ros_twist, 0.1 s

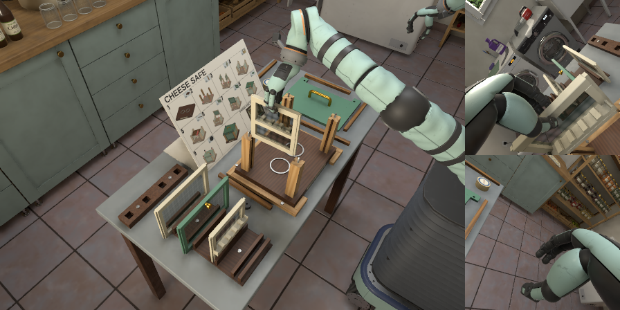R 460 -343 277, 0 0 -100, 91 -42 0, 41, tips 13 13 104, 20 66 105, 5 66 105. L 624 362 342, -6 0 -100, 0 -100 0, 7, tips 13 -28 105, 21 -48 106, 5 -48 105. Base. Camera 312 956 917, 39 -52 -76, -80 -60 0

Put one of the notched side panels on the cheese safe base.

right_twist: {linear: {x: 0.000, y: 0.000, z: 0.000}, angular: {x: 0.00, y: 0.00, z: 0.00}}
right_gripper: {position: 0.041}
right_thumb: {thumb_x: 0.000, thumb_y: 0.000, thumb_z: 0.000}
right_index: {index_x: 0.000, index_y: 0.000, index_z: 0.000}
right_middle: {middle_x: 0.000, middle_y: 0.000, middle_z: 0.000}
left_twist: {linear: {x: 0.003, y: 0.001, z: -0.034}, angular: {x: -0.05, y: 0.08, z: 0.00}}
left_gripper: {position: 0.000}
left_thumb: {thumb_x: 0.000, thumb_y: 0.000, thumb_z: 0.000}
left_index: {index_x: 0.000, index_y: 0.000, index_z: 0.000}
left_middle: {middle_x: 0.000, middle_y: 0.000, middle_z: 0.000}
cmd_vel: {linear: {x: 0.000, y: 0.000}, angular: {z: 0.00}}
